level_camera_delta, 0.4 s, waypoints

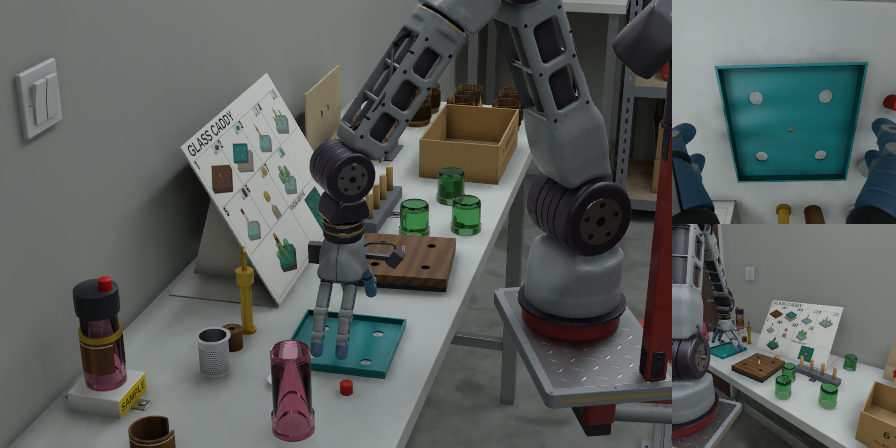R -2 823 1486, 0 100 0, -25 0 -97, 126, tips 18 -96 131, 18 96 133, -18 96 133, -18 -96 133. Base. Camera 1672, -1 40 92, 100 2 0

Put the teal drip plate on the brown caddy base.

R499504493499500500500t500500500i500500500m500500500r500500500 B500500500
